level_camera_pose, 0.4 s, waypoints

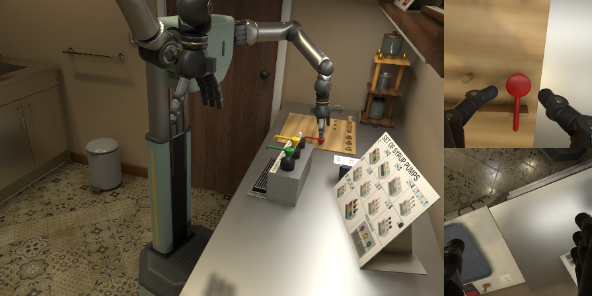R -57 306 827, 0 100 0, 58 0 82, 126, tips 0 -75 145, 23 74 147, 0 74 147, -23 74 147. L 511 693 1597, 13 99 -5, -33 0 -94, 47, tips 0 33 145, 23 -99 132, 0 -32 147, -23 -103 129. Base. Camera 1626, 2 44 90, 100 -3 0
R486576457500600500558500582126t500500500i500500500m500500500r500500500 L628673649513599495467500406047t500500500i500500500m500500500r500500500 B500500500

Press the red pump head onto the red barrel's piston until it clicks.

L628678649513599495468500405029t500490500i500496497m500510500
